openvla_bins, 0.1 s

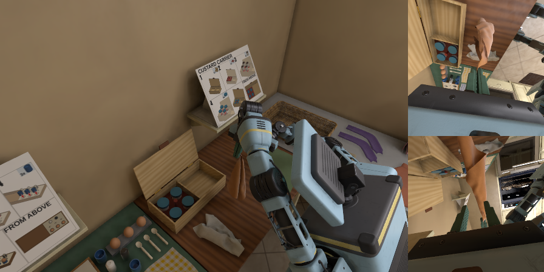R 255 90 1276, -66 61 -44, 74 44 -50, 36. L 139 79 1094, -21 86 46, 76 44 -48, 2. Base. Camera 1141, 0 -76 -65

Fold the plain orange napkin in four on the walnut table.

128 128 128 127 128 129 83 129 127 128 127 129 129 0 128 128 128
